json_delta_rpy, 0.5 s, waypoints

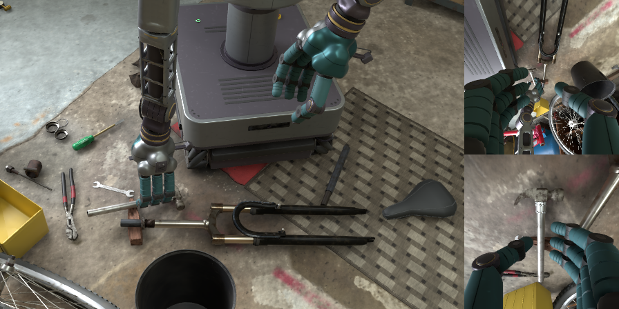R 410 -402 91, 6 -14 -99, 98 21 3, 38, tips 0 -34 232, 37 32 234, 0 32 234, -37 32 234. L 500 -14 514, 0 -29 -96, 100 -6 2, 59, tips 0 45 232, 37 -41 234, 0 -42 235, -37 -41 234. Camera 1372 -420 1402, -62 18 -76, 20 98 7

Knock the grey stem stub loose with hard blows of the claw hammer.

{"right": {"position": {"x": -8.1, "y": 36.8, "z": -17.7}, "rotation": {"roll": 0.2, "pitch": 0.3, "yaw": 0.2}, "thumb": {"thumb_x": 0.0, "thumb_y": 0.2, "thumb_z": -0.1}, "index": {"index_x": 0.0, "index_y": 0.6, "index_z": 0.2}, "middle": {"middle_x": 0.0, "middle_y": -0.1, "middle_z": 0.1}, "ring": {"ring_x": 0.0, "ring_y": -0.4, "ring_z": -0.2}}, "left": {"position": {"x": 0.0, "y": 0.4, "z": 0.0}, "thumb": {"thumb_x": 0.0, "thumb_y": 0.6, "thumb_z": -0.1}, "index": {"index_x": 0.0, "index_y": -0.4, "index_z": -0.2}, "middle": {"middle_x": 0.0, "middle_y": -0.4, "middle_z": 0.0}, "ring": {"ring_x": 0.0, "ring_y": -0.4, "ring_z": -0.1}}}
